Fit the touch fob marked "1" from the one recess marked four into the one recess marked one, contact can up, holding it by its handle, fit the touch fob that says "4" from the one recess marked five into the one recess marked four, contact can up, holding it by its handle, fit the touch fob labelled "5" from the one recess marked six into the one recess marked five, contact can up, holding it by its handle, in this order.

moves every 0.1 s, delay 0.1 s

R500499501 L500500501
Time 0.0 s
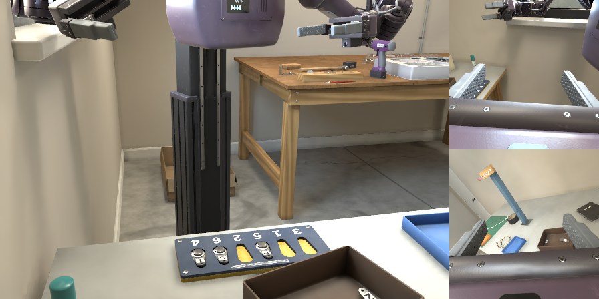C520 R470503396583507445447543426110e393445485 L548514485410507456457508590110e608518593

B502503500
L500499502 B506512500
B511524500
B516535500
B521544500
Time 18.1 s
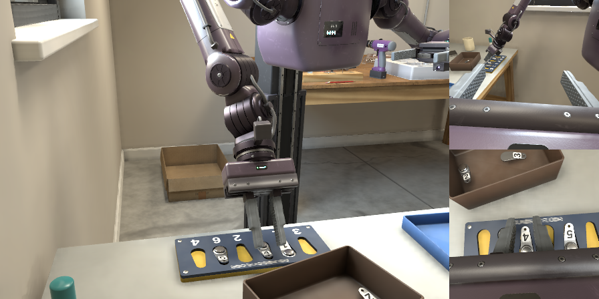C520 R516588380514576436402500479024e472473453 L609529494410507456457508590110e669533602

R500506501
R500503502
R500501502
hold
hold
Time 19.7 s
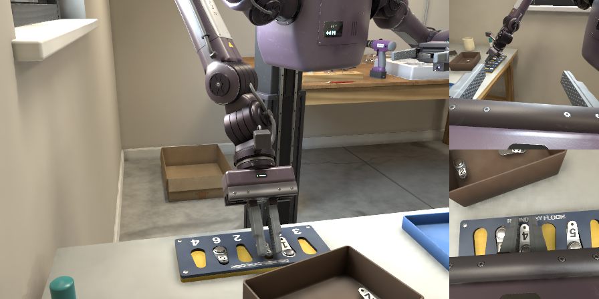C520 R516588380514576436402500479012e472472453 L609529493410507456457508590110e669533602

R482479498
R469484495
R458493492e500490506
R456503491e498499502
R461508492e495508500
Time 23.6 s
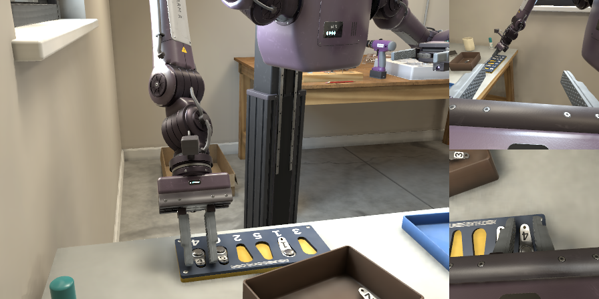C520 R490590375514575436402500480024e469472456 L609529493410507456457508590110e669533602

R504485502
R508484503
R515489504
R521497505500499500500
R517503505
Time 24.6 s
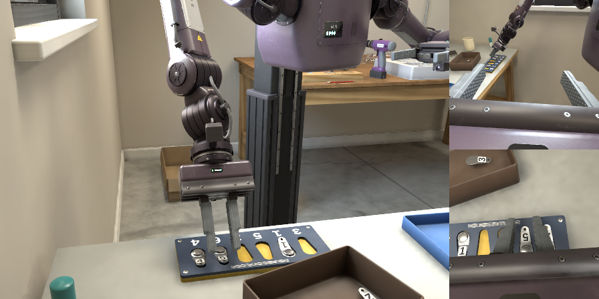C520 R499586376514575436402500479024e470469457 L609529493410507456457508590110e669533602

R501509501500500501500
R500509501
R499506501
R500502502
R500501502
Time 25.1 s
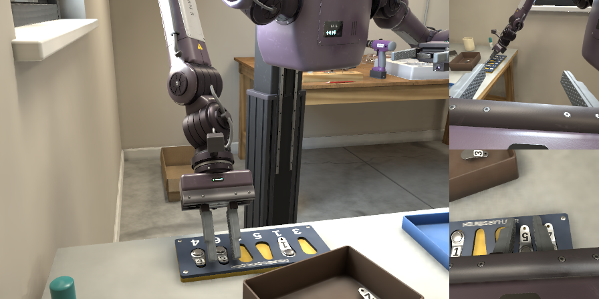C520 R499590376514576436402500479024e470472455 L609529493410507456457508590110e669532602

hold
hold
R500499501500500500485
hold
hold
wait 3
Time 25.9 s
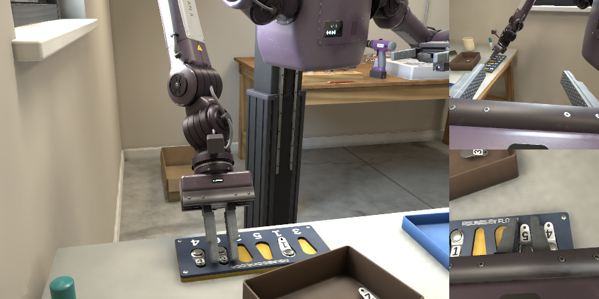C520 R499591376514576436402500479013e470472455 L609529493410507456457508590110e669532602

hold
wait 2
R500493501
R501487502
R506483503
R511483504
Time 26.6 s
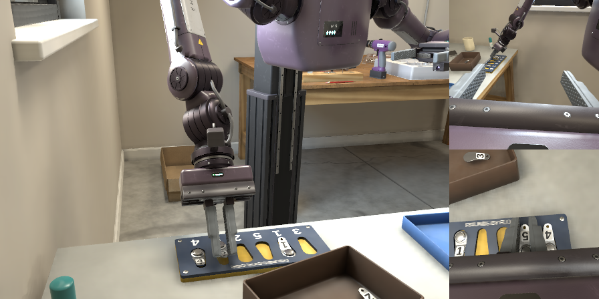C520 R500586377514576436402500479012e471468456 L609529493410507456457508590110e669532602

R520487505
R529493506
R530501507e503507494
R526507507e502512492
R518507505
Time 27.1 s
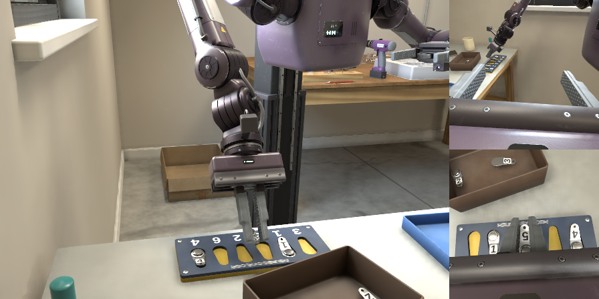C520 R513585379514576436402500479012e472469454 L609529493410507456457508590110e669533602

R510505503
hold
R500500502
hold
hold
R501503501500501500500
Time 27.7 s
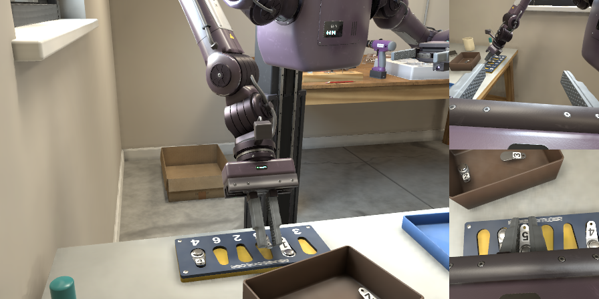C520 R516586380514576436402500479012e472471453 L609529494410507456457508590110e669533602

R501506501
R499507501
R500506501499500499500
R500505502
R500502501
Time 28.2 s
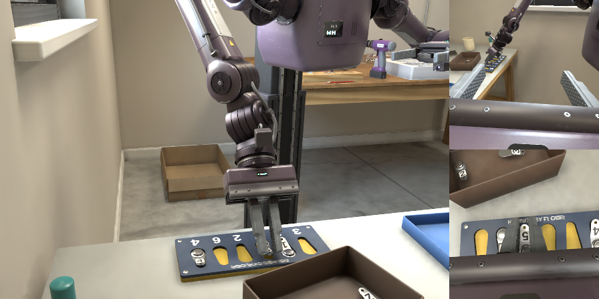C520 R516590380513575436402500480012e471475453 L609529493410507456457508590110e669533602

R500500501
hold
hold
R500500501500500500512
hold
hold
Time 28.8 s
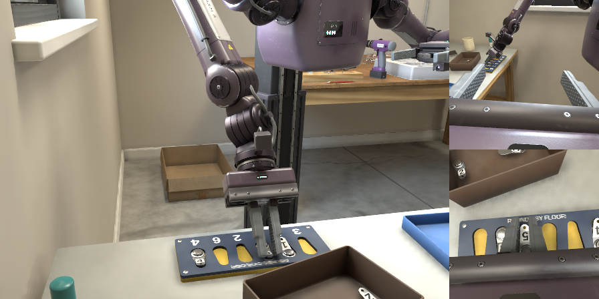C520 R516591380513575435402500480012e471476452 L609529494410507456457508590110e669533602

hold
hold
hold
R501497501
R501493501
R500487502500500500536
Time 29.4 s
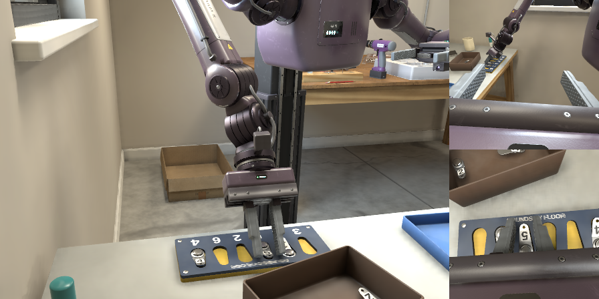C520 R516590380513575435402500480024e471475453 L609529493410507456457508590110e669533602

R499481504
R499473508
R498466515e507464515
R496463520e509460519
R495466522
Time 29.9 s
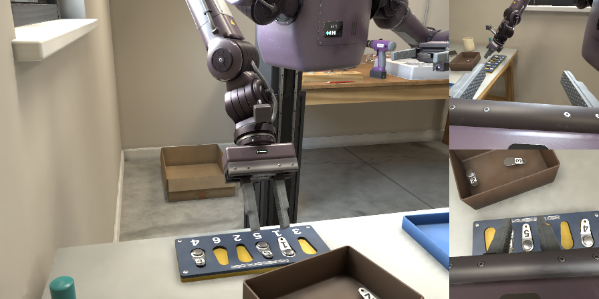C520 R516577384514575435402500480050e474458460 L609529493410507456457508590110e669533602

R496473518
R497482512
R498490506
hold
hold
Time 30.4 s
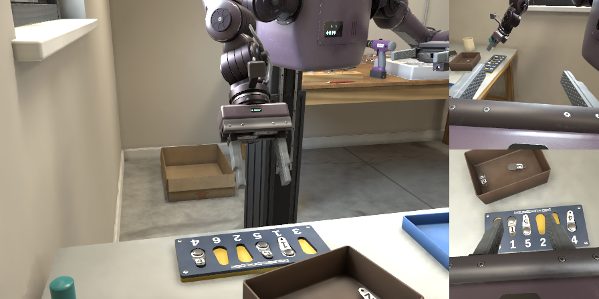C520 R514566391513575435402500480060e475450467 L609529494410507456457508590110e669533602

R500499501
hold
hold
hold
hold
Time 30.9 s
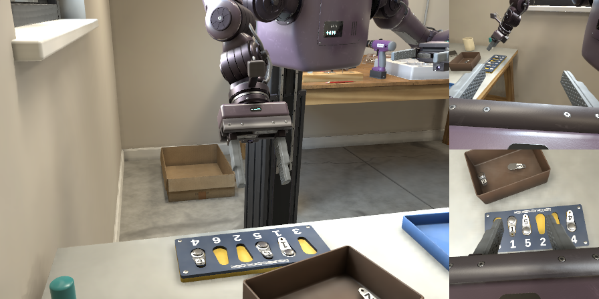C520 R514566391513575436402500480060e475450467 L609529494410507456457508590110e669533602

hold
hold
hold
hold
hold
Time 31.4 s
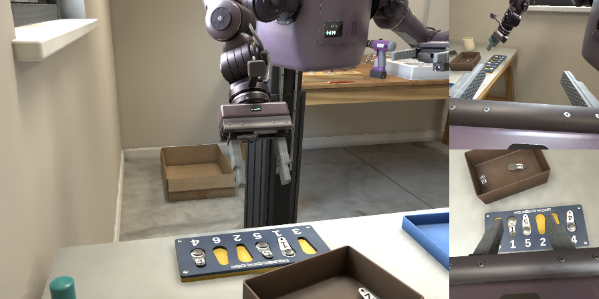C520 R514566391513575436402500480060e475450467 L609529493410507456457508590110e669533602

done
